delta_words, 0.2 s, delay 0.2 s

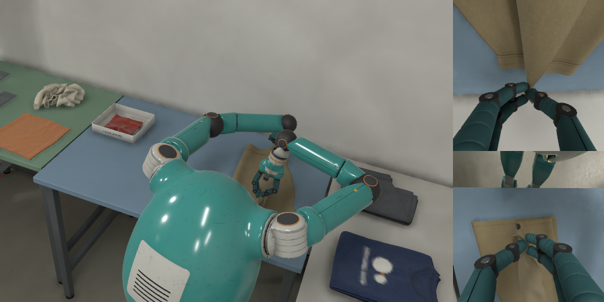R 223 1139 1288, -25 97 -5, -91 -21 35, 0, tips 0 -11 145, 12 2 147, -12 3 146. L 332 1199 1682, 2 82 58, -96 -15 24, 0, tips 0 6 146, 12 -9 147, -12 -7 147. Base. Camera 2093, 5 60 80, 100 -9 0

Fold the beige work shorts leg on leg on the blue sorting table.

R right 14 down 16 near 7 tipaway 1 tipleft 2t500514493i500487493m500489494 L right 5 down 8 near 2 ccw 1 tipleft 1t500490495i500506497m500508496
